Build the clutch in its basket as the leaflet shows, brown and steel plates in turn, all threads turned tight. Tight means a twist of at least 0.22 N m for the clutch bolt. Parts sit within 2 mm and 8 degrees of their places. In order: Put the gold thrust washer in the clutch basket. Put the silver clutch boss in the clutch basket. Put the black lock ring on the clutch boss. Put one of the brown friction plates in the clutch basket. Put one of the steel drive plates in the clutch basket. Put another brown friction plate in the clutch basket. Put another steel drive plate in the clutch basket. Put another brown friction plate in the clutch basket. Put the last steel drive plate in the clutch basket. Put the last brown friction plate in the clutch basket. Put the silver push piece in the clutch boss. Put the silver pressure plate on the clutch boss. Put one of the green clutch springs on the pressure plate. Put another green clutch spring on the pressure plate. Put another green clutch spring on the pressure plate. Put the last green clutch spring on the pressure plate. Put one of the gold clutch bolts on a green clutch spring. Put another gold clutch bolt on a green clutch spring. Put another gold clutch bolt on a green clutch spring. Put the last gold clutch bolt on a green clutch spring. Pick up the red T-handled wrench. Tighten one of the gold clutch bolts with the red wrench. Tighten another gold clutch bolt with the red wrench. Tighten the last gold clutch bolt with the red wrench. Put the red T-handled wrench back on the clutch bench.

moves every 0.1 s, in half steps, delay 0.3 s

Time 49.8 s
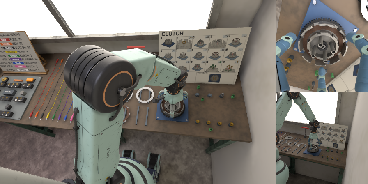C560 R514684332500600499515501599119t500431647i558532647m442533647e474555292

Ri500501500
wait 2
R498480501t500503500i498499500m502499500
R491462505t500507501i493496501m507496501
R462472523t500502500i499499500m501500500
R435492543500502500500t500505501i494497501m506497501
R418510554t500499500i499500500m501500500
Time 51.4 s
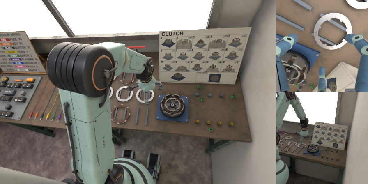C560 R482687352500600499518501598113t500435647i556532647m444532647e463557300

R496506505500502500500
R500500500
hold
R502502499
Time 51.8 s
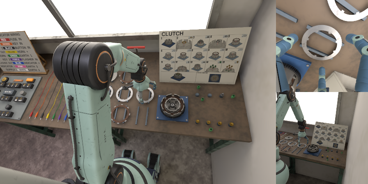C560 R476693356500600499518501598114t500435647i556532647m444532647e461561306

R502516499
R502530499
R500534500
R500528500
R500516500
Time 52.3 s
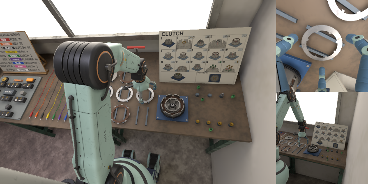C560 R476694356500600499518501598114t500435647i556532647m444532647e461562307

hold
hold
Rt500514500i490494500m510494500
hold
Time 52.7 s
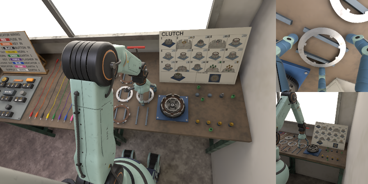C560 R476700356500600499518501598114t500435647i556532647m444532647e462565310

Ri490494500m510494500
R500502500500500500500t500497500i498498500m502498500
Rt500500501i493496501m507495501
Rt500504501i489494501m511493501
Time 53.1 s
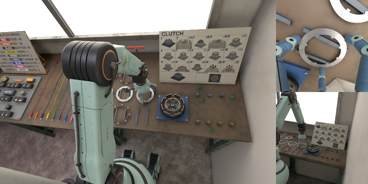C560 R476700356500600499518501598103t500443647i553531646m447531647e462565310

Rt500507500m511494501
Rt500509499i489494500m512494500
Ri489494500
hold
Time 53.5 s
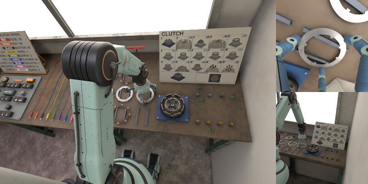C560 R476700356500600500519500598102t500442647i552530647m448530647e462565310

Rt500507500
hold
R503492496
R506474494
R519454489
R539440476
R556436465
R566438459
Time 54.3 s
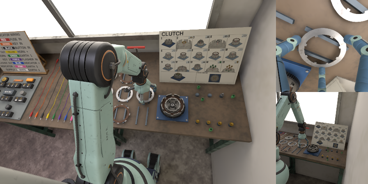C560 R477697356500600500519500598102t500442647i552529647m448530647e462563308

R572442456
R574448452497502499500
R578458450
R582470450
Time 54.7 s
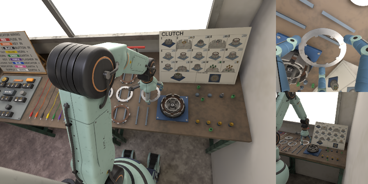C560 R488684349500600500519500598102t500442647i552529647m448530647e464555297

R577494453499502498500
R563524461
R541542475
R521542488m511493500
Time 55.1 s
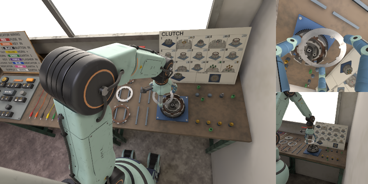C560 R502676340500600500519501598102t500442647i552529647m448530647e467551289

R507528496
hold
hold
hold
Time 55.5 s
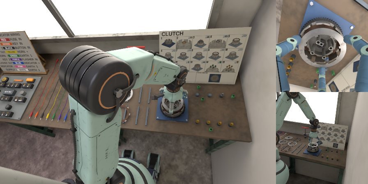C560 R514682333500600499520501598102t500442647i552529647m448530647e473554291

R499504498
R498506496502500499500
hold
hold
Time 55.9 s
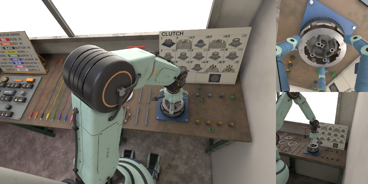C560 R514683332500600499520501598102t500442647i552529647m448529647e474555292

hold
Rt500506500i492496500m508495500
Rt500502500i497499500m503498500
Rt500499500i501501500m499501500
Rt500497500i503502500m497502500
Rt500495500i504502500m496502500
Rt500496500
Rt500497500m499501500
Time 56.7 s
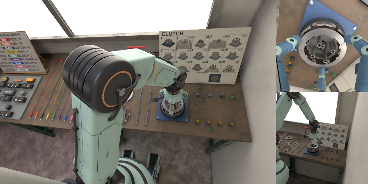C560 R514684332501600500520500598104t500441646i552530646m447530646e474555292

hold
hold
hold
R500480500t500496500i503502500m498502500
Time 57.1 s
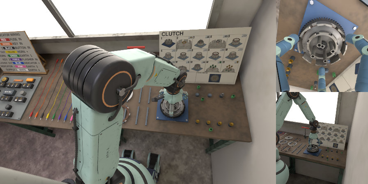C560 R514684332501600500520500598112t500436647i556532647m444532647e474555292

R493460499
R464456497t500497500
R432464496501500502500
R410482494
R403500494498498501500
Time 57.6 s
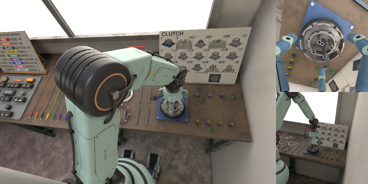C560 R513680332501600500520500598117t500433647i558533647m443533647e472553289

R399510494
R399514494499498503500
R401518495501498502500
R401522495501498502500
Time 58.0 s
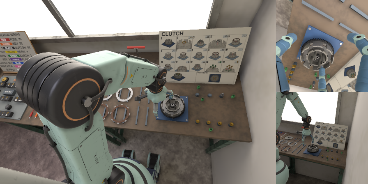C560 R493676331501600500519500598119t500432647i559534647m442534647e462548283

R401522495499498503500
R402526492499496503500
R403528494
R401530495
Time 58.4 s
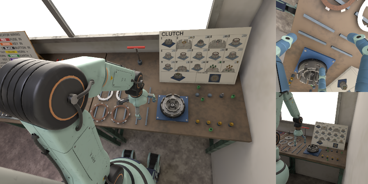C560 R472680330501600500518500598119t500432647i559534647m442534647e455546281

R406534495499498503500
R416536496
R436534496
R460528497
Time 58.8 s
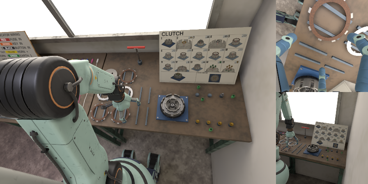C560 R451686328501600499516500599119t500432647i559534647m442534647e450547284

R481518499
hold
R500500500501500502500
hold
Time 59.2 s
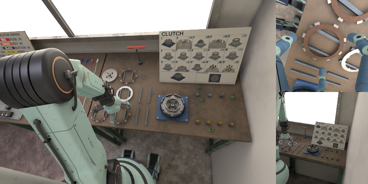C560 R439692327501600499516501599119t500432647i559534647m442534647e446550291

R500502500
R500516500500498500500
R500530500
R500534500
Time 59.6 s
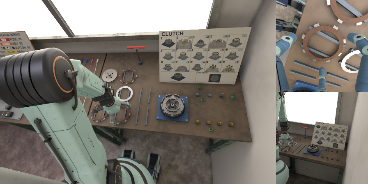C560 R438692327500600500516501599119t500432647i559534647m442534647e445550292

R500530500
R500516500
R500506500
hold
